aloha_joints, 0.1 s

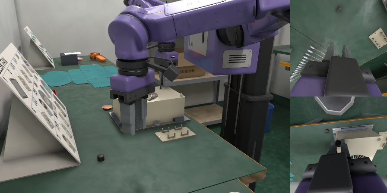R joints 113 6 76 118 81 83 67, 274 65 901, 1 0 -100, -29 96 0, 17. L joints 164 72 7 104 -47 -92 -4, 445 455 919, 0 0 -100, -73 -68 0, 29. Torso joints 695. Base. Camera 508 963 1163, -16 -93 -32, -98 17 -1
[2.866, 1.248, 0.125, 1.820, -0.824, -1.605, -0.065, 0.31, 1.971, 0.097, 1.331, 2.068, 1.420, 1.446, 1.169, 0.18, 0.695, 0.000, 0.000, 0.000]

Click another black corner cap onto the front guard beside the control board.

[2.858, 1.242, 0.132, 1.814, -0.816, -1.605, -0.068, 0.31, 1.965, 0.095, 1.323, 2.066, 1.420, 1.444, 1.166, 0.00, 0.693, 0.000, 0.000, 0.000]
